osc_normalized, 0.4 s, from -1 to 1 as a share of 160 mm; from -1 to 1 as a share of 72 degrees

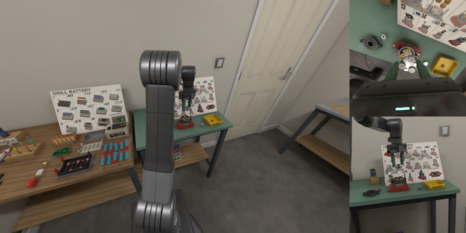R 537 -269 1013, 0 0 -100, 48 -88 0, 48. Base. Camera -84 -23 1427, 78 -21 -59, -26 -97 0

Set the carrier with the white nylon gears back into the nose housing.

[-0.010, 0.030, -0.071, -0.001, 0.001, 0.053, 0.19, 0.000, 0.000, 0.000]
